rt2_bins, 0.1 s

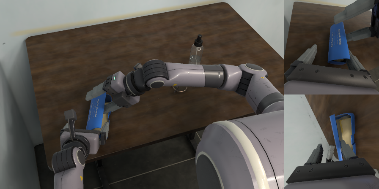R 548 -288 85, 72 27 -64, -60 -22 -77, 59. L 549 -228 37, 29 -82 -49, -94 -35 2, 92. Camera 185 225 790, 27 -62 -73, -90 -43 3

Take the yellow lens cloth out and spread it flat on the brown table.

0 128 128 128 128 128 128 94 128 128 128 128 128 128 6
